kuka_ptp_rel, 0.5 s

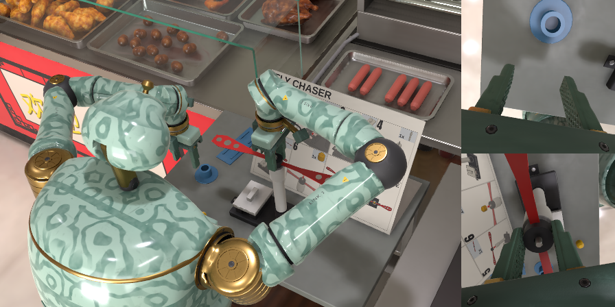R joints 122 32 -95 113 -105 108 -46, 427 -103 1038, 0 0 -100, -100 -2 0, 31. L joints 95 48 -89 124 120 -108 -70, 415 182 910, 0 -1 -100, 1 -100 1, 54. Torso joints 267. Base. Camera -341 -650 2062, 52 46 -72, 55 -82 -13

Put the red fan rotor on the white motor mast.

R: PTP_REL {A1 -0.31, A2 0.02, A3 -0.13, A4 0.22, A5 -0.28, A6 -0.32, A7 0.34}
R: GRIP(47.7)
L: PTP_REL {A1 0.00, A2 -0.03, A3 -0.06, A4 -0.12, A5 -0.06, A6 0.08, A7 0.36}
L: GRIP(41.9)
